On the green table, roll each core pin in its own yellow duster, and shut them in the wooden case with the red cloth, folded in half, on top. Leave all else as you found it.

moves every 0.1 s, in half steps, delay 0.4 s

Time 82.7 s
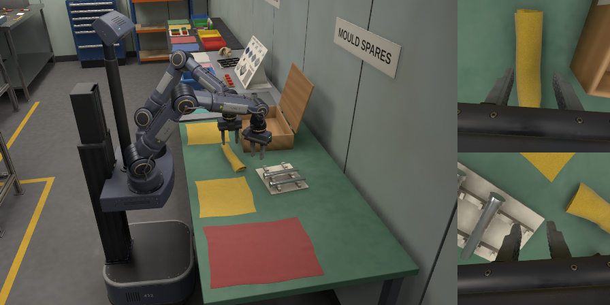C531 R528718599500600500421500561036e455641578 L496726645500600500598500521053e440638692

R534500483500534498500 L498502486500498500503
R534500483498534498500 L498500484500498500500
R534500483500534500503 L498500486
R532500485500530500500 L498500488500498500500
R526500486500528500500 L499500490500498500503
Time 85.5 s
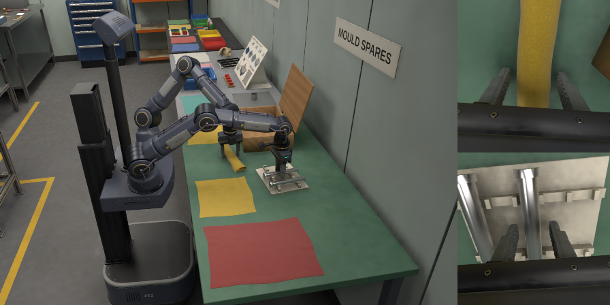C531 R550734590500600500471500596042e473661582 L496740637500600500597500526063e447642685

R498498500500500500460 L498500502500498498460
R496498501500500500468 L498498500500500500460
R496498503 L498498500500500500460
L498498500500500500490
L498500502500500500490
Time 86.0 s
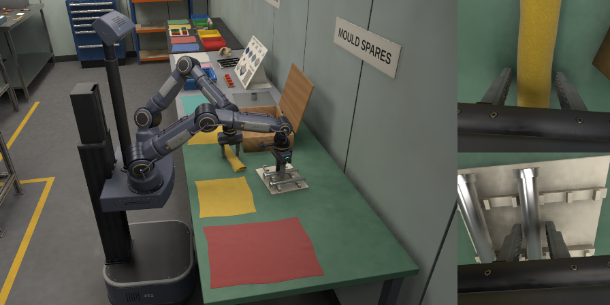C531 R550735590500600500471500596021e473661582 L496740637500600500597500526044e447642685

L498500500500500500490
L498500500500500500490
hold
hold
hold
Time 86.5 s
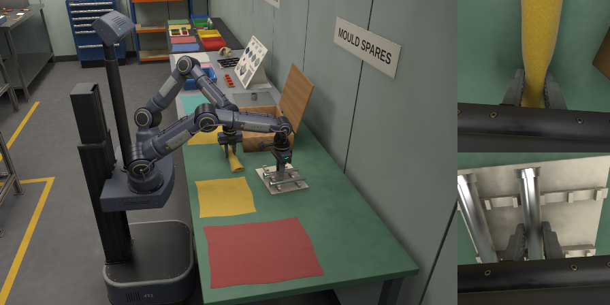C531 R550735590500600500472500596021e473661582 L496740637500600500597500526024e447642685

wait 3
R498478502 L499478504
R496458503 L499456506
R492436503500498498500 L499426510
R482430505500494498500 L498408512
R469446509500484500500 L503406520
R455466513500474500500 L508416529500502500500
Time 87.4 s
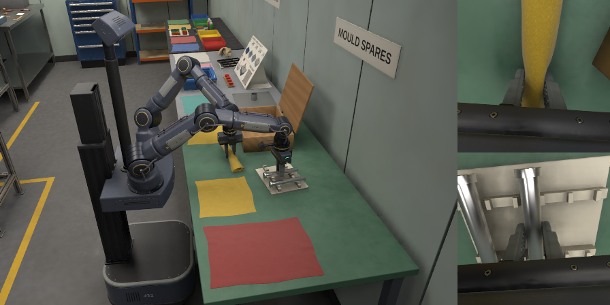C531 R550733590500600500471500596021e473660582 L496738638500600500597500526024e445641686

R447484514500468500500 L517434548500504500500
R444486516500468500500 L523450563500506500500
R441488515500466500500 L531460576500506500500
R442488517500466500500 L536464578500506500500
R443490514500468500500 L540472577499506496500
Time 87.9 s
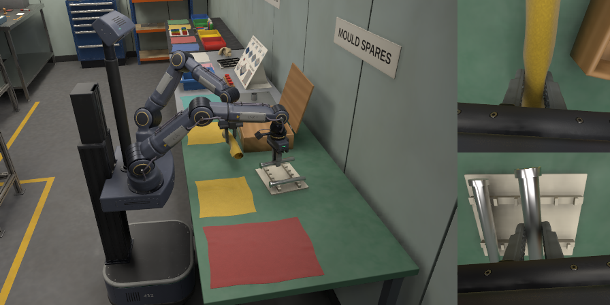C531 R545722592500600500461500592021e467652581 L497719642500600500597500525024e439637690

R442490517500468500500 L547478576501508494500
R441488515500468500500 L555488571501506492500
R441488515500468500500 L562494568503506490500
R443488514500468500500 L566498567502504488500
R443490514500466500500 L568498567502504486500
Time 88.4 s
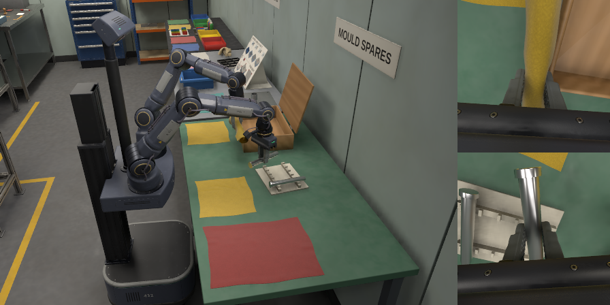C531 R529720596500600500434500575021e454640577 L506709662501600500598499519024e437637698

R443490514500468500500 L568498565502506486500
R442490517500466500500 L568498567502506486500
R441488515500468500500 L568500563502506486500
R441488515500466502500 L567506559502504488500
R443490514498468500500 L563520547501502492500
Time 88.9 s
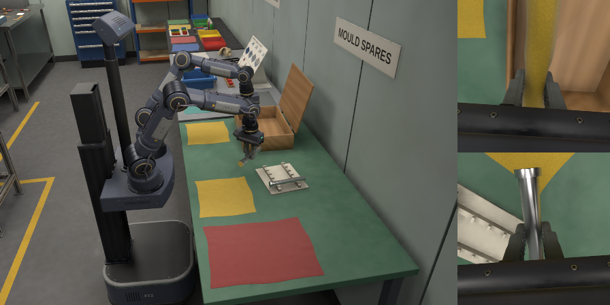C531 R515718600500600500415500552021e444633573 L523709680510599501598490514024e443642702

R443490514500468500500 L560536538501502494500
R447490514500472500500 L552544523
R453490511500474500500 L544546514
R465492509500480500500 L531538506
R477494505500486502500 L521526503
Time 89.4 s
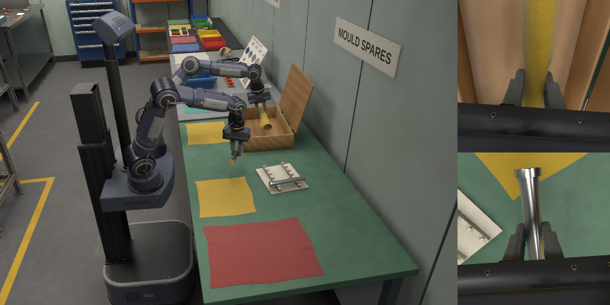C531 R500716604501600500403501526021e434629568 L541712694519598502598481511024e453652704

R486494502 L510508501
R492496501
hold
hold
hold
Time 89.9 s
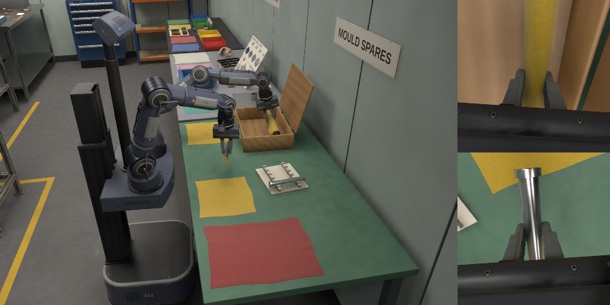C531 R492715606500600500400500507021e430628566 L550723697520598502597479510024e460662702

hold
hold
hold
hold
hold
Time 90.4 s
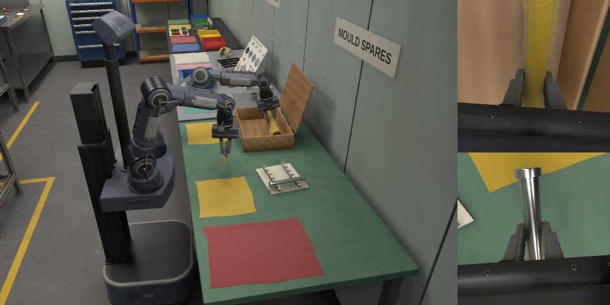C531 R491715606500600500400500507021e430628566 L550723697521598502597479510024e460661702

hold
L500498500
L512506500
L526516500
L530522500
L522524501
L508522501
L496520501
L486520500
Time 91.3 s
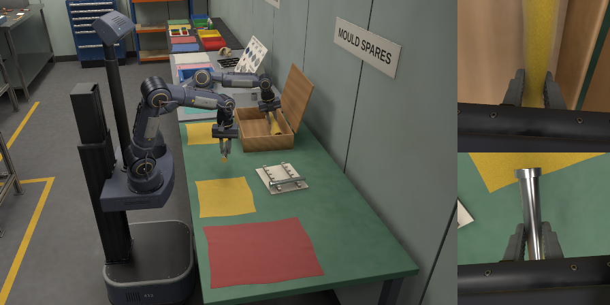C531 R491715606500600500400500507021e430628566 L554725698520598502597480510024e465668700

L482518499
L480514499
L479512497
L482510499
L484508498
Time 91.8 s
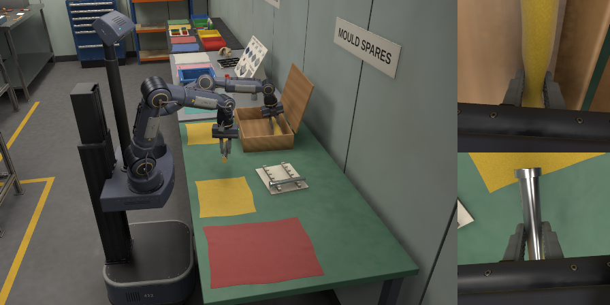C531 R491715606500600500400500507021e430628566 L555732698521598502597479510024e464669701

L488504500
L492500499
hold
hold
hold
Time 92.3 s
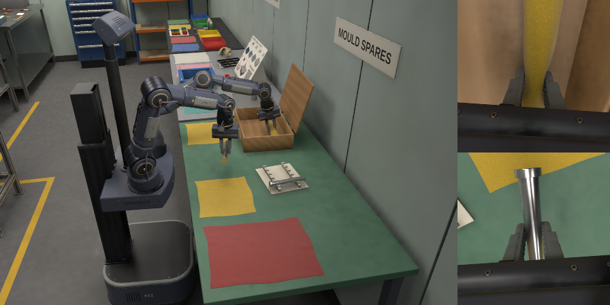C531 R491715606500600500400500507021e430628566 L551736697521598502597479510024e462665704

L498500498500500500516
hold
hold
hold
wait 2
L494492499
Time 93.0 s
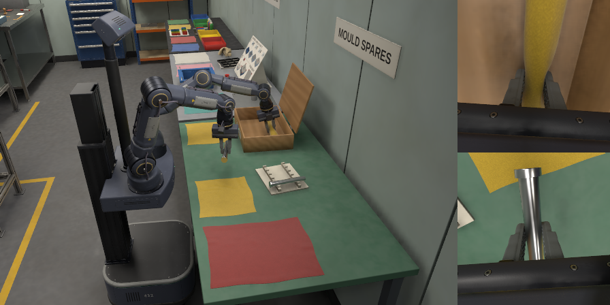C531 R491715606500600500400500507021e430628566 L551737697521598502597479510031e462665704

L492476499
L488452500
L484434498
L478424501
L468428503
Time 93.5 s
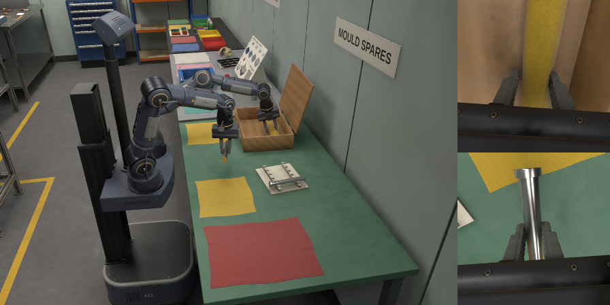C531 R491715606500600500400500507021e430628566 L551736697521598502597479510040e462665704

L462434505e466464517
L461442508e464466517
L465454509
L473466506
L482480501
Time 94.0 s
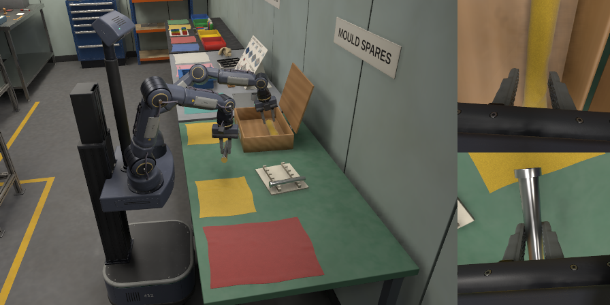C531 R491715606500600500400500507021e430628566 L545719697521598502597479510040e454655705

hold
L496496501
hold
hold
R492496515500498498500 L484496512500500502500
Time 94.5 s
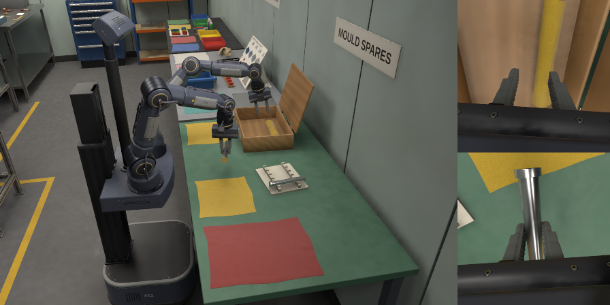C531 R491715606500600500400500507021e430628566 L539711699521598502597479510040e449650707

R485498535500496498500 L466492527499498504497
R476500556500494500500 L446488544499498506500
R473500567500494500500e509500531 L435486554499498508500
R472502571500492500500e509500535 L432486558499498510500
R472502571502492500500 L429486557498498512500
R472502571502492500500 L429486557498496512500
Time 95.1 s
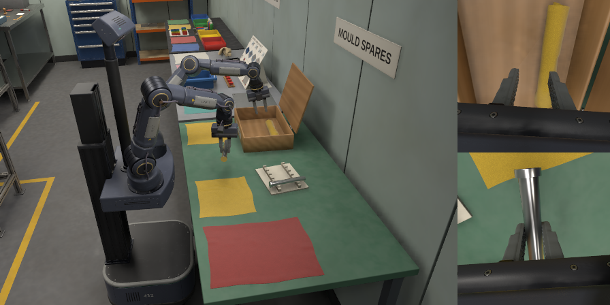C531 R490716610500600500400500506021e431628568 L535710702519598502598481511039e444647710

R470500573500492500500 L429486557499496510497
R470502573500492500500 L429486557499498510500
R470502573500492500500 L428486559499498510500
R472502569502492500500 L429488555499498510500
R470502571502492500500 L427492551499498510500
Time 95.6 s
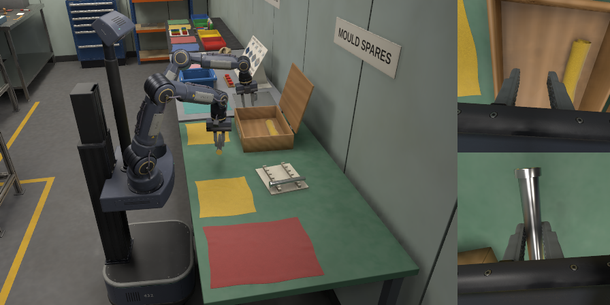C531 R483717629500600500400500499021e433628577 L517706717510600501599490513034e432641717

R470502571500494500500 L423500542499498508500
R470502573500494500500 L420508534
R470502571500492500500 L417516526
R472502569502492500500 L416520522
R472504571502492500500 L414522521
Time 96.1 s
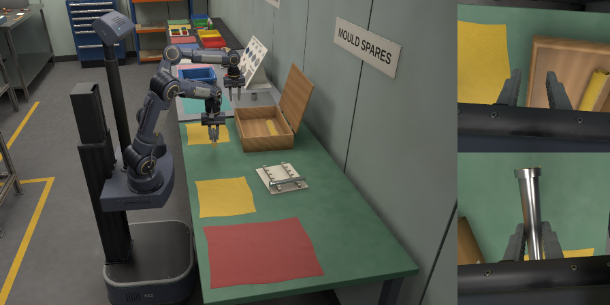C531 R476719646500600500400500492021e436629585 L501704730502600500599498515034e422638719

R474506570502494500500 L416522520
R474510570500496500500 L416522520
R474512569 L416522520
R476514568 L416520520
R476516570 L416520520
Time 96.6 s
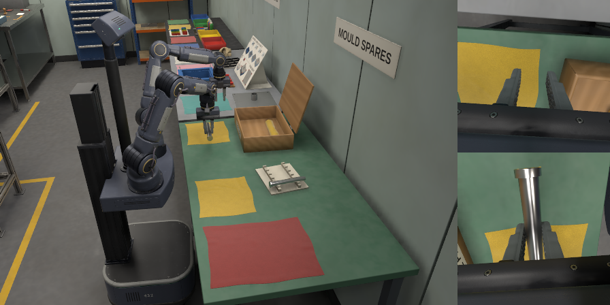C531 R468721667500600500401500485021e439633601 L478709738500600500599500515034e403631717

R476518570 L424520519
R476518568 L434518516
R477520564 L449512511
R480526559 L463508507
R484530545 L480502503
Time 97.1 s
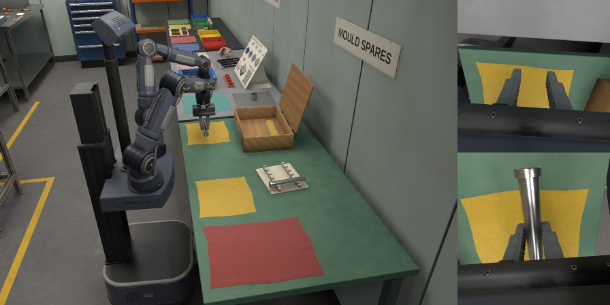C531 R462725685500600499401500484021e439640617 L457715744500600500599500515034e390627711

R487534532
R490528516
R495524507
R498518500
R500512498
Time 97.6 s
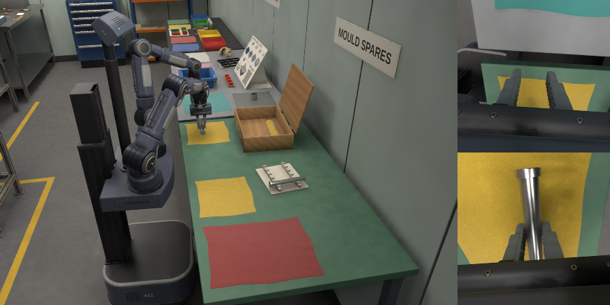C531 R457733700500600499401500484021e438648629 L447718746500600500599500515034e387626708

R500506498
R500504498
hold
hold
R498498498
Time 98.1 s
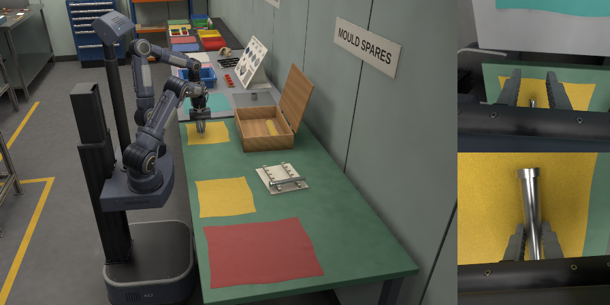C531 R456739702500600500401500484021e439650632 L447718746500600500599500515034e387626708

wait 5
L497498496
hold
hold
L500498498
R498500498502500500512
hold
hold
hold
hold
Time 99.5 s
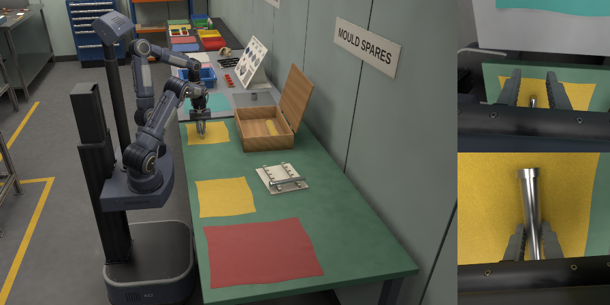C531 R456740702500600499401500484021e439650632 L447718746500600500599500515034e387626708

hold
hold
hold
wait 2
R500492498
R500478498
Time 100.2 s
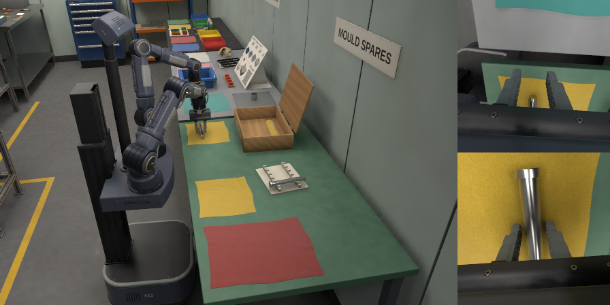C531 R456740702500600500401500484033e439650632 L447718746500600500599500515034e387626708

R497464496
R493454493
R487460480
R477476465
R471494452
R466500446
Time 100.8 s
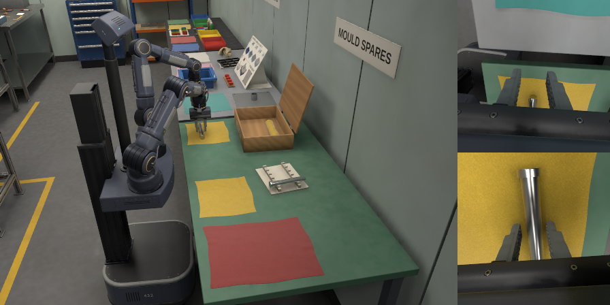C531 R456735701500600500401500484033e438648630 L447718746500600500599500515034e387626708

R468502448e481468466
R471502454
R476502461
R482500470
R487500482
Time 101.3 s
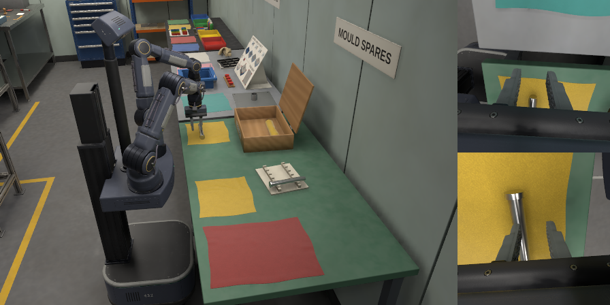C531 R450731691500600500401500484033e434639621 L447718746500600500599500515034e387626708

R495498491
hold
hold
hold
hold
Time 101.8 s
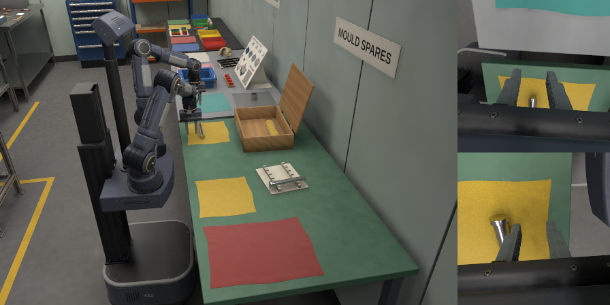C531 R445732684500600500401500484033e432636616 L447718746500600500599500515034e387626709

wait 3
R497502496 L493504481
R497506496 L489512463
R497510496 L481520442
R499512496 L478526432
R499514496 L477528427
R497514496 L477530425
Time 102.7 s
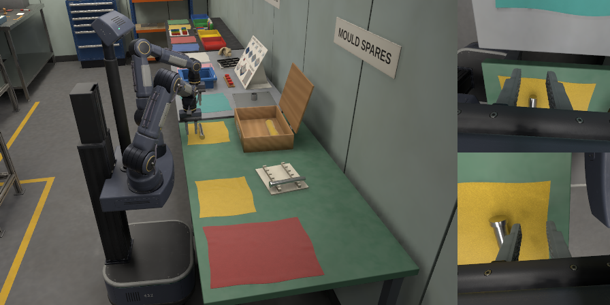C531 R446732684500600500401500484033e432636616 L447719744500600500599500515034e385626707

R497514496 L480534430
R497512496 L483540436
R500512498 L489546451
R498510498 L495548468
R498508498 L499542480
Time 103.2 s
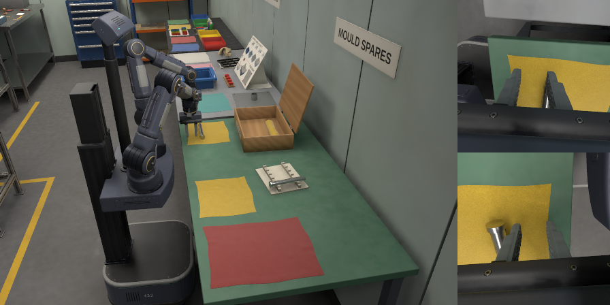C531 R445736683500600500401500484033e433637618 L442726727500600500599500515034e380625703

R497506496 L498532486
R499506496 L499520492
R500508498 L498512498
R498508498 L500508500
R498506498 L498506498
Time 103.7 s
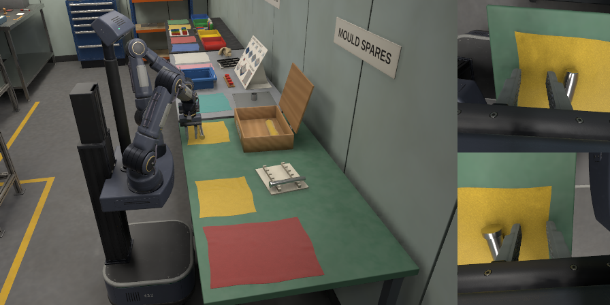C531 R445739683500600500401500484033e433637619 L440738718500600500599500515034e384626707

R498504498500500500497 L498506498500500500497
L498506498500500500496
L498506498500500500508
hold
hold
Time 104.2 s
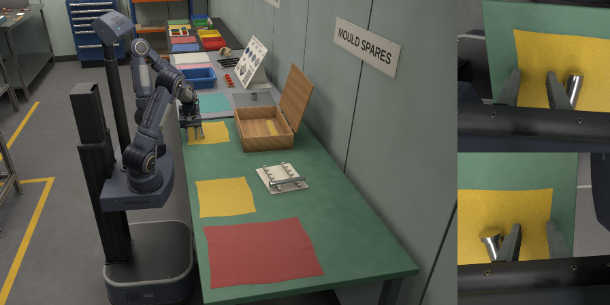C531 R445740683500600500401500484033e434638619 L440740717500600500599500515034e386626708

hold
hold
R500504498500500500503
hold
hold
R502504500500500500495 L502506500500500500493
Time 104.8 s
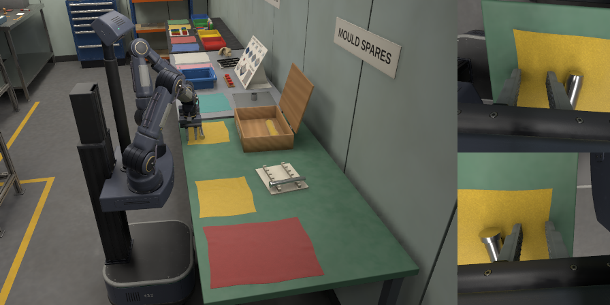C531 R445740683500600500401500484030e434638619 L440740717500600500599500515032e386626708

R504504499 L504506499
R508504499 L506506501
R508504499 L508506501
R508504499500500500493 L508506501500500500493
R508504499 L508506499
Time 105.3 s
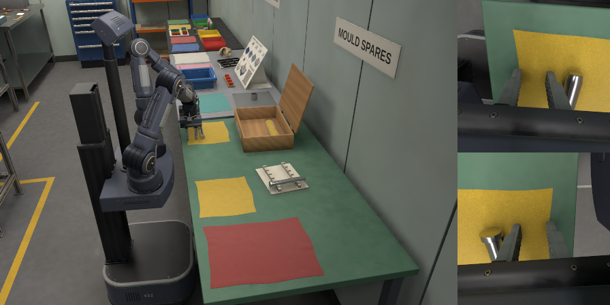C531 R445740683500600500401500484033e434638619 L440740717500600500599500515032e386626708

R508504499500500500493 L508506499500500500493
R510504499 L508506499
R506504499500500500496 L506506499500500498495
R506504497 L504506499
R502504498500500500497 L502506500500500500497
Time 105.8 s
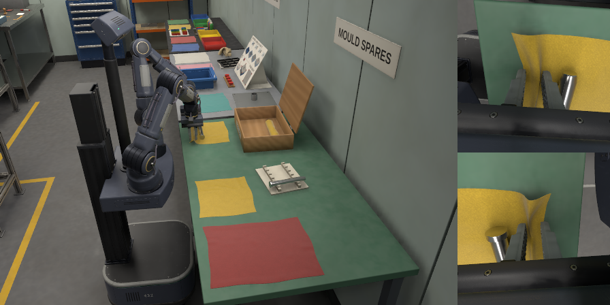C531 R447740683500600500401500484013e435638619 L442740718500600500599500515015e387626709

hold
hold
L498506498500500500497
R500506498498500498497
hold
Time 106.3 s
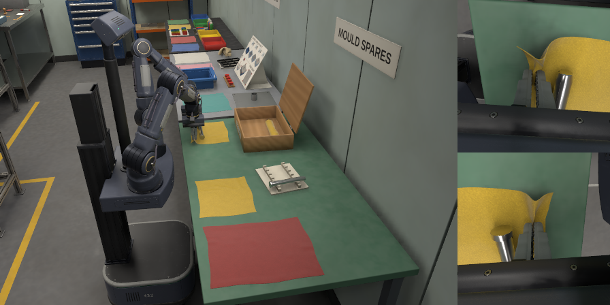C531 R449740684500600501401500484002e436639619 L444740718500600500599500515005e389627710

hold
R499506496500500500504
R499504496 L498504498500500500504
R500496498 L498498498
R502488498 L500488498
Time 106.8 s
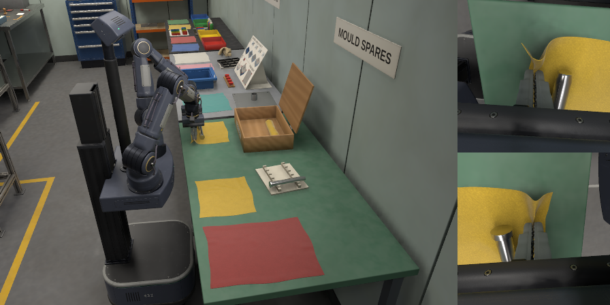C531 R449740684501600500401501484002e435639619 L444740718500600500599500515002e388627710

R504478497499500504500 L504478499499500504500
R506470497499500508500 L508470499499500508500
R512470500498500512500 L512470500499500510500
R516472502498500514500 L514472502498500512500
R520478501498500516500 L520478501498500516500
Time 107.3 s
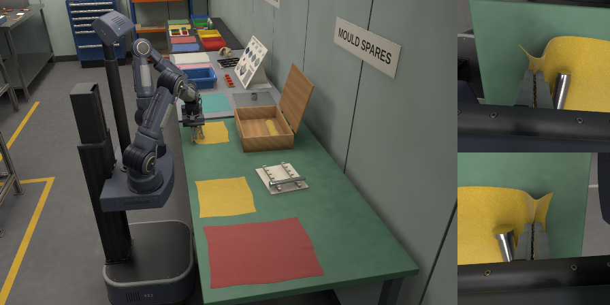C531 R449738684500600500401499484002e435638618 L444738718499600500599501515002e387627709

R522484501499500518500 L523482503497500519500
R527490502497500519500 L527488502497500521500
R527494502497500519500 L527492502497500519500
R527498502497500519500 L527498502499500518500
R527502502497500521500 L527502502499500518500
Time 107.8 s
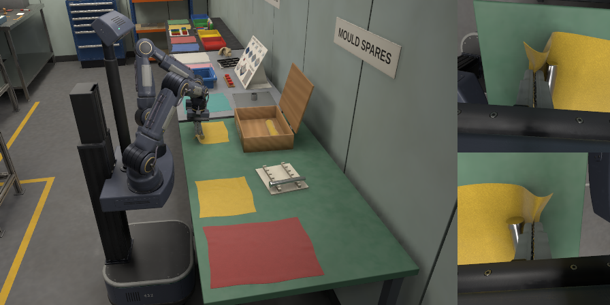C531 R454732684486599498402486484002e442641617 L449732718486599498598514515002e394628713

R527504502497500519500 L525504502499500520500e561528532
R523504503497500519500 L523504503497500519500
R520504501497500519500 L521504503497500519500
R520504501497500521500 L522504501497500519500
R520506501497502521500 L520506501499502520500
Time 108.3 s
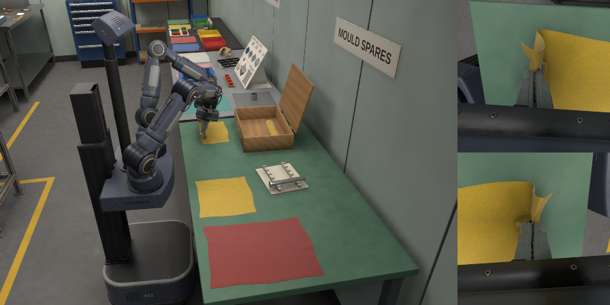C531 R461732686470595495406469485002e451650620 L456732719470595495594531515002e408633720

R520508501499500518500 L518508501499500520500
R516512500499500518500 L516510502497500519500
R514512500497500519500 L516512500496500517500
R512514500496500517500 L512514500498500514500
R510512499497500510516 L510512501500500512516
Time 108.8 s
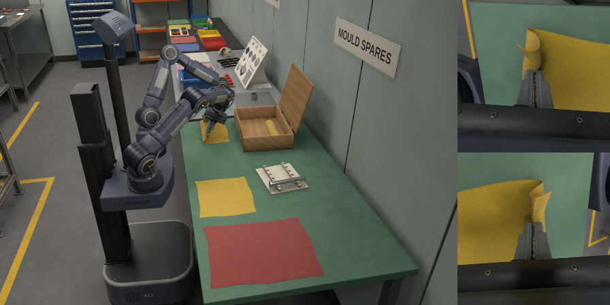C531 R466733687455589493412454487002e457659623 L461733720455589493588546513002e419639724

R506506497
R502500498500500502500 L504500497
R500500498
R500498500502500500513 L502498498
R505492505501500496500 L506490501501500496500
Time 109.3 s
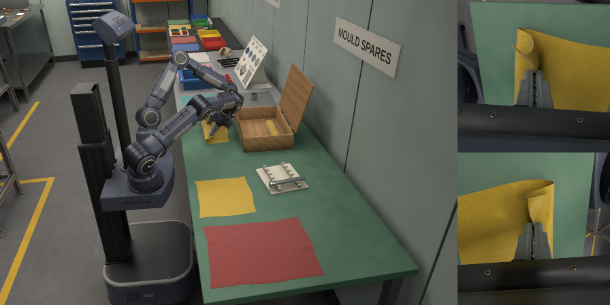C531 R470736687444582491419443488002e463670627 L465736721443582491581557513003e431647726

R512482510501500490500 L512482502501500492500
R516472510501500482500 L516472502501500482500
R515464506504500475496 L516464502504500475494
R504460512506500469500 L504460499506500469500
R491462520507500463495 L494462499507500463493
